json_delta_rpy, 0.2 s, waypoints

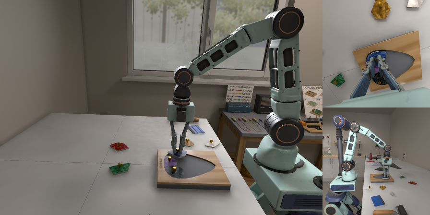R 410 -22 61, 0 1 -100, -100 5 0, 11. Base. Camera 502 670 450, -3 -95 -31, -100 1 4

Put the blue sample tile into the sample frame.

{"arm": {"position": {"x": 0.7, "y": -1.3, "z": -3.2}, "grip": 0.00}, "base": {"forward": -0.2, "left": -0.1, "turn_left": 0.0}}
